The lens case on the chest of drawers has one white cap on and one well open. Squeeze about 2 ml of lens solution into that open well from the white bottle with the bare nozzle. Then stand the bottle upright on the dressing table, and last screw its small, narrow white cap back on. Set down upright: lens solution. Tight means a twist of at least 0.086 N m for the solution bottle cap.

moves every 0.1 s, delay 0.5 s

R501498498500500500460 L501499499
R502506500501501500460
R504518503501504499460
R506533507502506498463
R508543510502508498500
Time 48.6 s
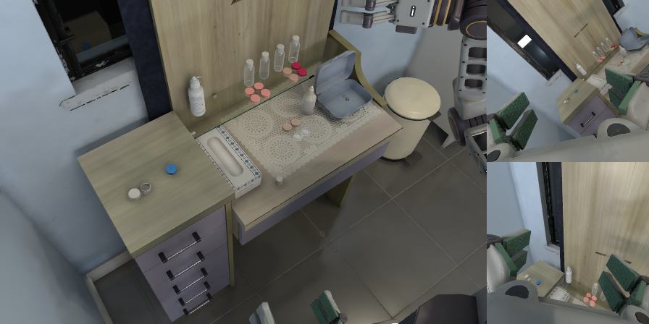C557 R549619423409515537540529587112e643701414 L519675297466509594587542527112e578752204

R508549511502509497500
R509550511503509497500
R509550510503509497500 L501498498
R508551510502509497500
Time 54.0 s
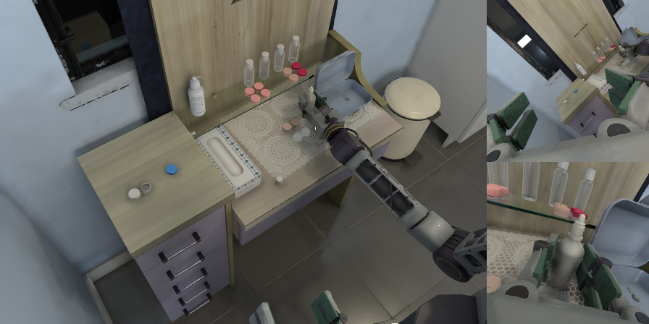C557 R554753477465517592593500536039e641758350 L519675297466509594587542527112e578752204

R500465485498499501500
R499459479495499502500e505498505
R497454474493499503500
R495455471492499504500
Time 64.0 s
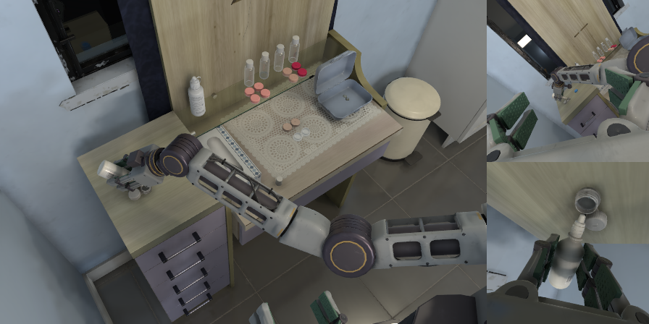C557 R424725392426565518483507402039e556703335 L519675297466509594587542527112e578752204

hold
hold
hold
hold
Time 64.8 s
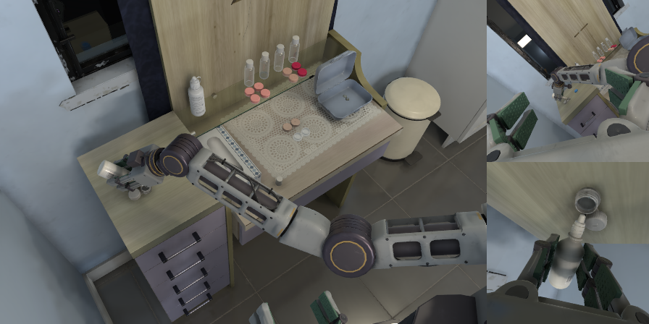C557 R424725392426565518483507402039e556703335 L519675297466509594587542527112e578752204

R501485490513489497500
R505487490515489497500
R509488492515489498500
R512491492516490498500e507516496
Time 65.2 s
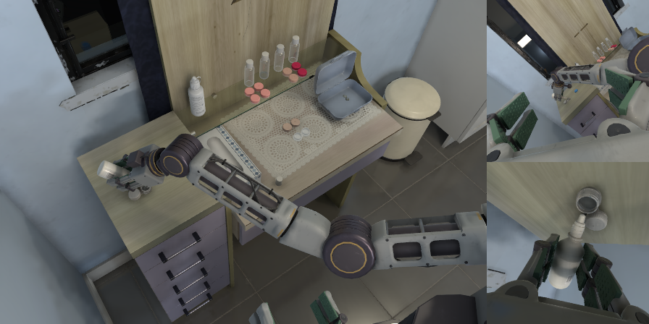C557 R424724391426564518485510402039e556703335 L519675297466509594587542527112e578752204

R512491492516490498500e508518501
R512491491516490498500e509518501
R513491492516490498500e509518504
R513491492516490498500e510519507
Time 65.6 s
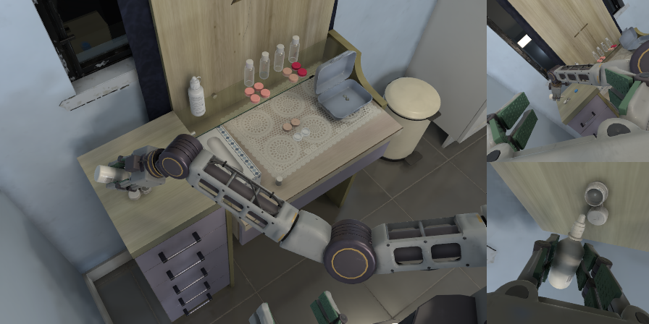C557 R425720387426564518502529404039e556704332 L519675297466509594587542527112e578752204

R513492493516490498500e510517507
R514494494516490498500
R516494496516490497500
R518496498516491496500
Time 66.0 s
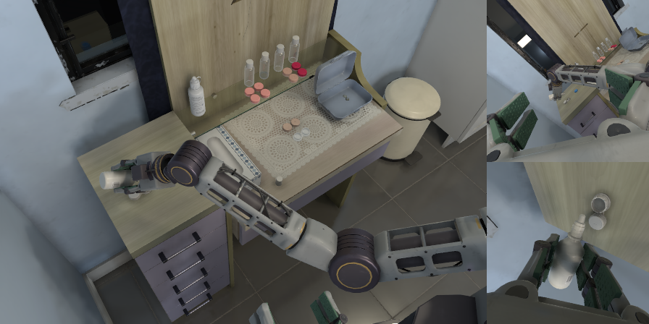C557 R429717385425562522514548413039e560712331 L519675297466509594587542527112e578752204

R520497500517492496500
R522499502517493496500
R523501504517494496500
R525502506517494495500
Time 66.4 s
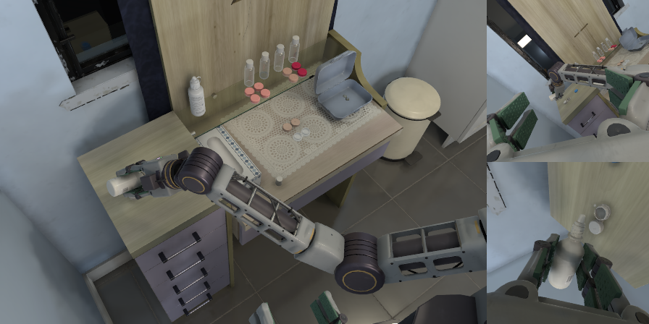C557 R435714381423559526529568432039e564720332 L519675297466509594587542527112e578752204

R526503506517494495500
R526502507517495495500e519518508
R526502507518495495500e519517508
R526502507518494495500
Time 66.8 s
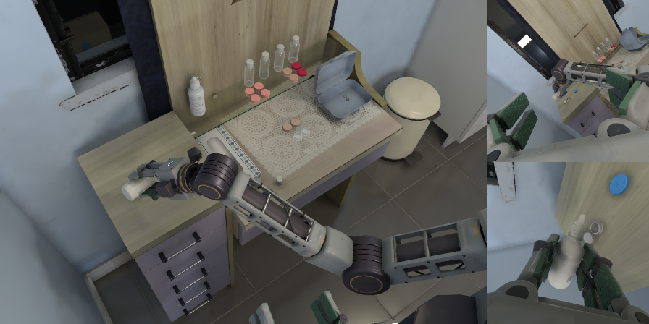C557 R444713381424557531540579455039e570728333 L519675297466509594587542527112e578752204

R526503507517494495500
R526503507517495495500
R526502507517495495500
R525502506517494495500
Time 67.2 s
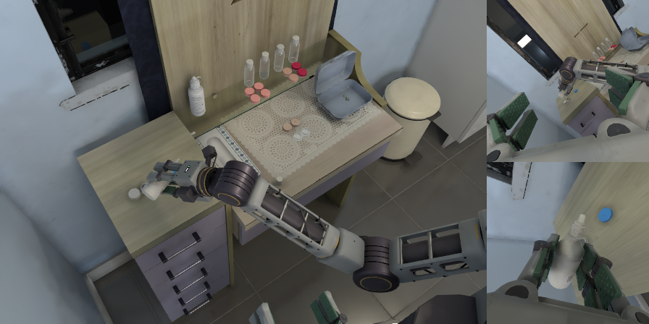C557 R454715383425554539549584479039e578736337 L519675297466509594587542527112e578752204

R525502506518494495500
R526503506518495495500
R526503507517495495500e529510517
R526502506517494495500e529508517
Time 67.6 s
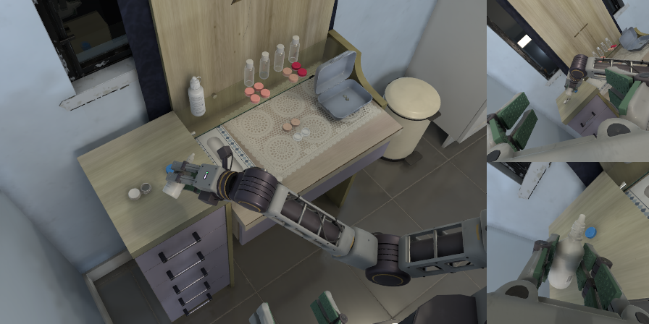C557 R465716386426548546557582505039e588744342 L519675297466509594587542527112e578752204

R526502506517494495500
R526502506518494495500
R526503506518495495500
R526503505517495495500
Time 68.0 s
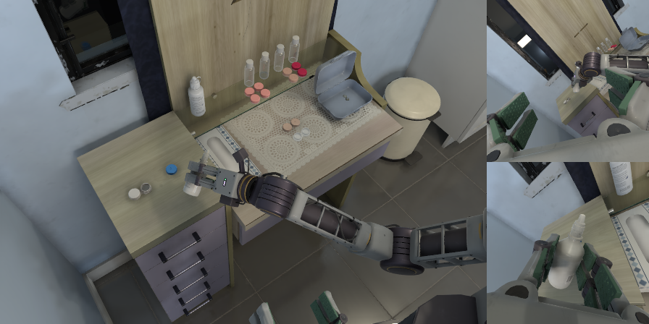C557 R474718388425542551561575527039e600749350 L519675297466509594587542527112e578752204

R526505505517495495500
R526508504517495494500e536498518
R526512504518496494500e536497515
R527517503518497494500e537496512
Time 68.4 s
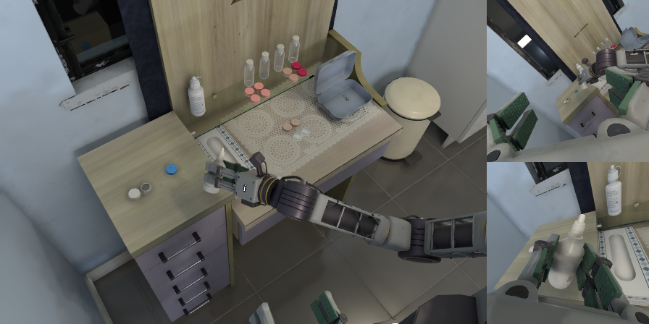C557 R486719391423534555563558552039e614752358 L519675297466509594587542527112e578752204

R527522502517498493500
R527525500517499493500
R526527500516500493500
R521529500513500495500
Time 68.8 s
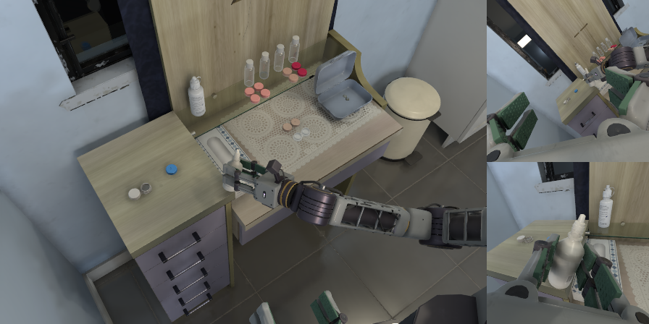C557 R497723393422527556562537569039e630752366 L519675297466509594587542527112e578752204

R515530500509500496500
R508532499505500498500
R504531499502500499500
R502524499e503504490
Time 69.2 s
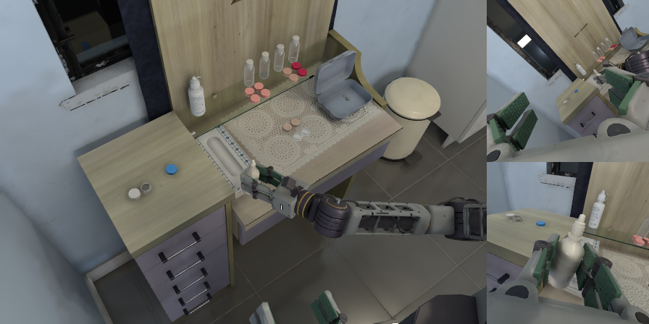C557 R508733394423520560563512577039e646750371 L519675297466509594587542527112e578752204

R501516499e502503492
R501509499
R501505499
hold
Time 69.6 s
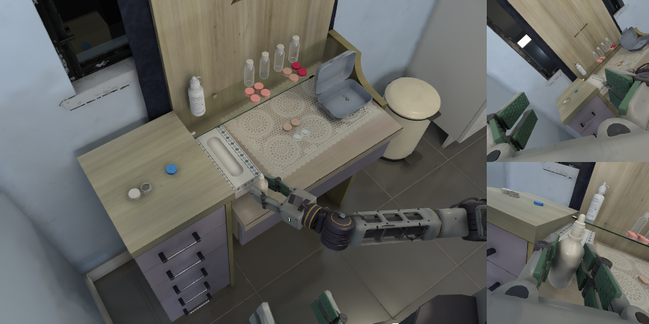C557 R513746394424517562563500578039e656749370 L519675297466509594587542527112e578752204

R500500499500500500525
hold
hold
hold
